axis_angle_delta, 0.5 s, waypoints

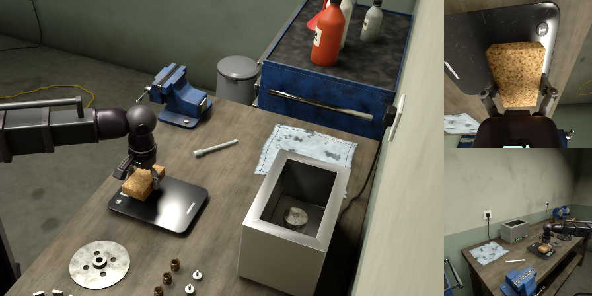R 156 615 932, 0 0 -100, -74 -68 1, 61. Camera 1058 395 1807, -70 34 -63, 39 92 6

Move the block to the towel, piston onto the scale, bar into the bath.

position: 0.0 0.6 1.0; gripper: 5.1
